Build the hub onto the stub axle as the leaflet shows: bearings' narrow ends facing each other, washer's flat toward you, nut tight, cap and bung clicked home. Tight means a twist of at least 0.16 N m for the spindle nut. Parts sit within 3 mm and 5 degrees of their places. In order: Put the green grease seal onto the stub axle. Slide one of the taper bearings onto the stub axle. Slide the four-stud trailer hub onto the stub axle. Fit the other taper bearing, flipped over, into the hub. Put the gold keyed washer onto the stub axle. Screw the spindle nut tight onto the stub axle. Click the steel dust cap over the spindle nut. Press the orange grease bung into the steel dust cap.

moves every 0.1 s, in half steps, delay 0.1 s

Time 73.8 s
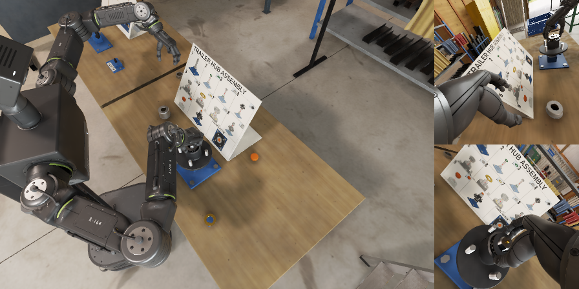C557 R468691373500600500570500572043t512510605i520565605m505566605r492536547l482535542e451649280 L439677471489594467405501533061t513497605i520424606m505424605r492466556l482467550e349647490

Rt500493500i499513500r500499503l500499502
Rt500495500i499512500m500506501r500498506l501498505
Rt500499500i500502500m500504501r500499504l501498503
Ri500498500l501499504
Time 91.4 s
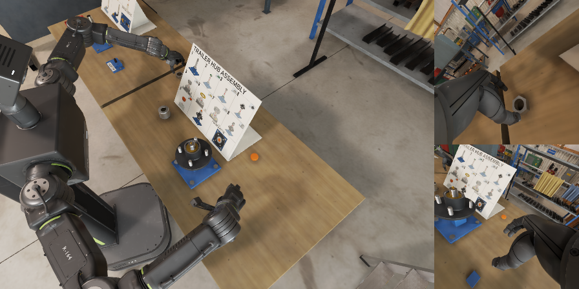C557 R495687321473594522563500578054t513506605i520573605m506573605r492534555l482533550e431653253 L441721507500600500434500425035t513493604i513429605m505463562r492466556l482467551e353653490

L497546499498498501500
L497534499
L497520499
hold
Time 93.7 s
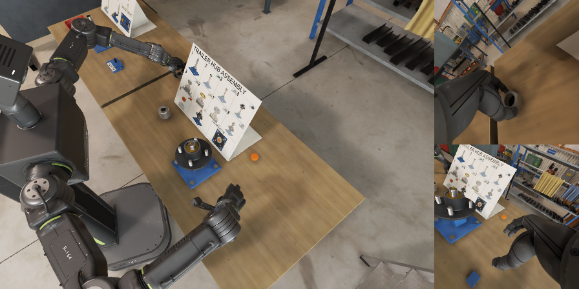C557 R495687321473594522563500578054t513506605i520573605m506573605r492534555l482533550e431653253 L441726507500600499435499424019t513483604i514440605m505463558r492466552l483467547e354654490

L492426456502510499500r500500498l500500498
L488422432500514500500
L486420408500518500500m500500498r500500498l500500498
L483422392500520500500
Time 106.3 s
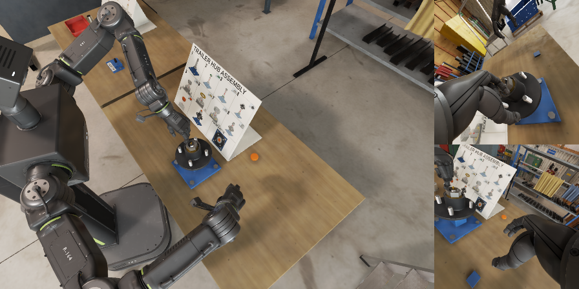C557 R495687321473594522563500578054t513506605i520573605m506573605r492534555l482533550e431653253 L459690381500600500413500550028t512492604i515440604m506463562r492466556l482467550e406623458

Li496488500
Li497488500
Li499488500
Li499488500
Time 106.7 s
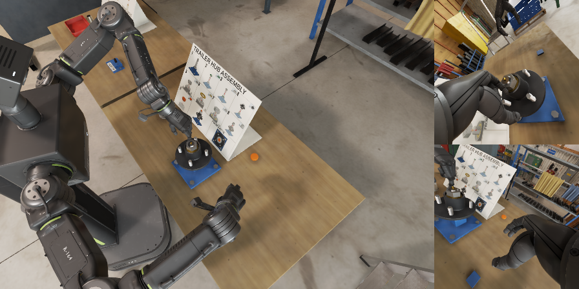C557 R495687321473594522563500578054t513506605i520573605m506573605r492534555l482533550e431653253 L459690382500600500413500549031t512492604i511435605m506463562r492466556l482467550e406623458

Li500488499
Li501488499
Li501488499
Li502488499
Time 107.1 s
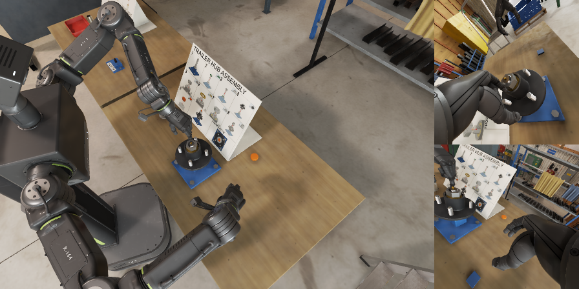C557 R495687321473594522563500578054t513506605i520573605m506573605r492534555l482533550e431653253 L459690383500600500412500548032t512492604i511432605m506463562r492466556l482467550e406623458

hold
hold
Li503489499
Li503489499
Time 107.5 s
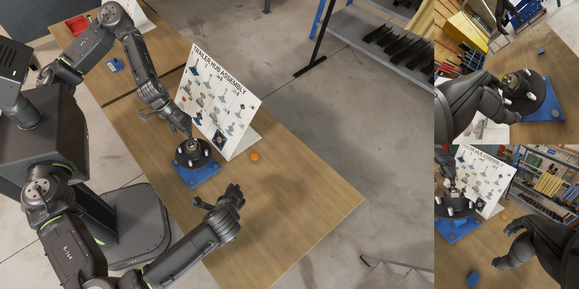C557 R495687321473594521563500578054t513506605i520573605m506573605r492534555l482533550e431653253 L459690383500600500412500548033t512492604i511430605m506463562r492466556l482467550e406623458

L506498494i504488499
L514498497
L522498495i504488499
L522500491
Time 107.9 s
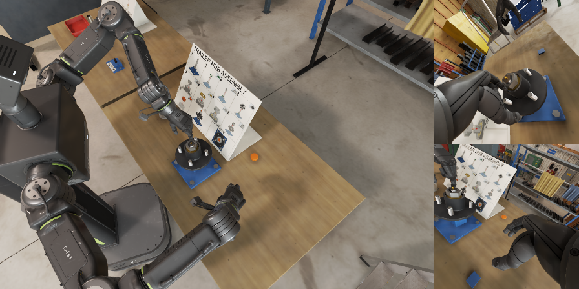C557 R495687321473594521563500578054t513506605i520573605m506573605r492534555l482533550e431653253 L461690383500600500412500548034t512492604i512428605m506463562r492466556l482467550e407623458

L520500483
L511500477i503496500
L503498472i502500500
L496498468i501503501
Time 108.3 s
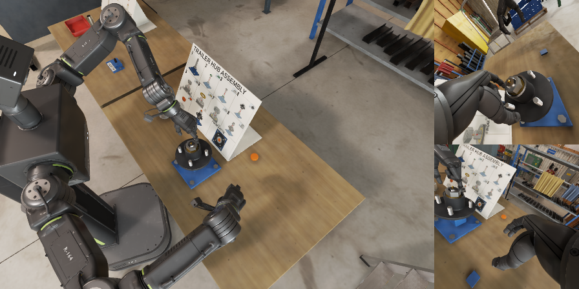C557 R495687320473594522563500578054t513506605i520573605m506573605r492534555l482533550e431653253 L464690381500600500412500548038t512492604i514420604m506463562r492466556l482467550e409624456

L489498466i501505501
L480498466i501508501
L474500473i501510501
L470500478i501512501e504492488
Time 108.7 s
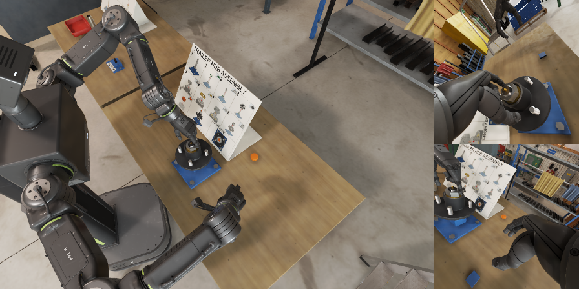C557 R496687320473594522563500578054t513506605i520573605m506573605r492534555l482533550e431653253 L463690376500600500412500548039t512492604i514419604m506463562r492466556l482467550e411623452

L469500489i500514501
L470500499i500515501
L476500510i499514501
L481500519i499512500
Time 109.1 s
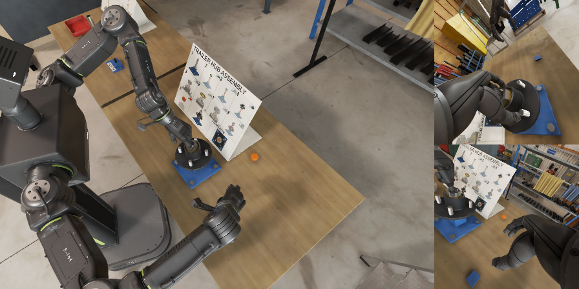C557 R495687320473594522563500578054t513506605i520573605m506573605r492534555l482533550e431653253 L458690373500600500413500549035t512492604i515427606m506463562r492466556l482467550e411622452

L488500527i499509500
L496500533i499505499
L506500536i498500500
L514500535i498497500
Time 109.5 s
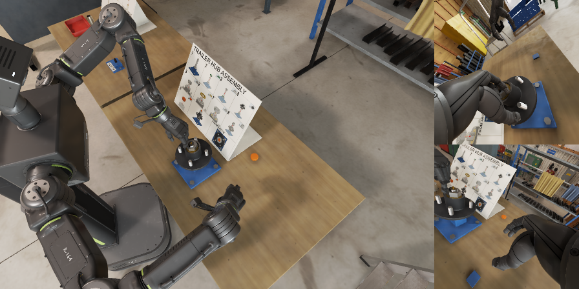C557 R495687320473594522563500578054t513506605i520573605m506573605r492534555l482533550e431653253 L457690377500600500413500549029t512492604i515439605m506463562r492466556l482467550e408623456

L519500532i497493500
L523500526i497491500
L527500516i497489500
L528500508i498488500
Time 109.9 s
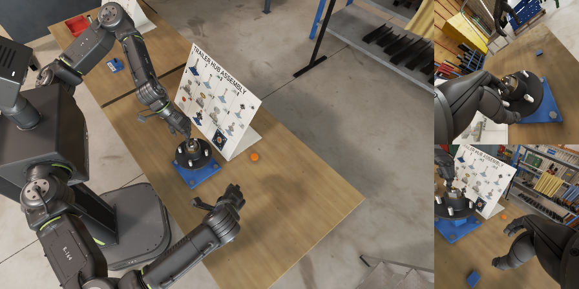C557 R495687321473594522563500578054t513506605i520573605m506573605r492534555l482533550e431653253 L459690382500600500413500549029t512492604i513439605m506463562r492466556l482467550e407623458

L524500496i498487500e511498484
L518498485i499488500
L510498478i500491499
L503498472i501494499
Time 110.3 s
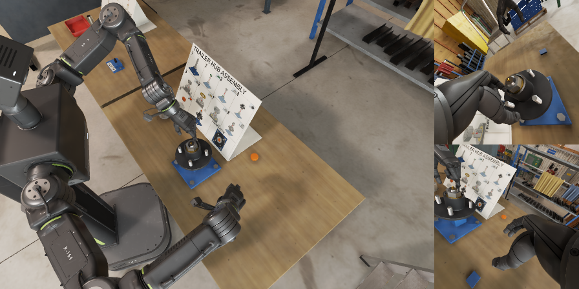C557 R495687321473594522563500578054t513506605i520573605m506573605r492534555l482533550e431653253 L464690382500600500412500548035t512492604i510427605m506463562r492466556l482467550e409623456

L496498468i502497500
L489498466i503500500
L500498468i503503501
L518498473i504506501
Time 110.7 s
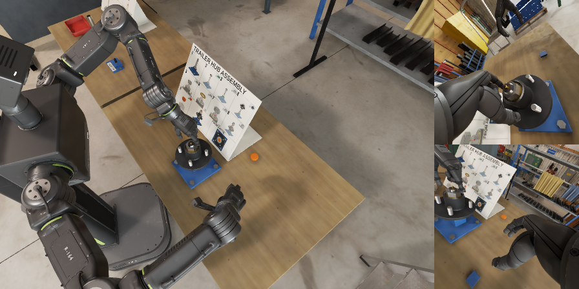C557 R496687321473594522563500578054t513506605i520573605m506573605r492534555l482533550e431653253 L464690377500600500412500548038t512492604i510420604m506463562r492466556l482467550e411623452

L525498479i504510502
L520498491
Li500504500
Li499501500
